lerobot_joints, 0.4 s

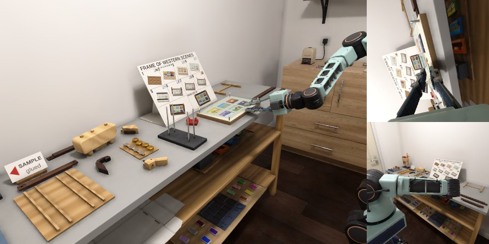R joints 40 97 57 117 -9 -76 22, 648 104 43, 95 2 -32, -32 0 -95, 13. Torso joints 383. Base. Camera 126 1099 477, 63 -65 -41, -74 -67 -6
{"j1.pos": 40.3, "j2.pos": 97.4, "j3.pos": 56.9, "j4.pos": 116.9, "j5.pos": -9.1, "j6.pos": -76.2, "j7.pos": 22.3, "grip.pos": 10, "t1.pos": 383.4, "forward.pos": 0.0, "left.pos": 0.0, "turn_left.pos": 0.0}

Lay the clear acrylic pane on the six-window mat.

{"j1.pos": 42.0, "j2.pos": 95.3, "j3.pos": 57.7, "j4.pos": 121.8, "j5.pos": -7.0, "j6.pos": -78.1, "j7.pos": 21.5, "grip.pos": 9, "t1.pos": 383.6, "forward.pos": 0.0, "left.pos": 0.1, "turn_left.pos": 0.0}
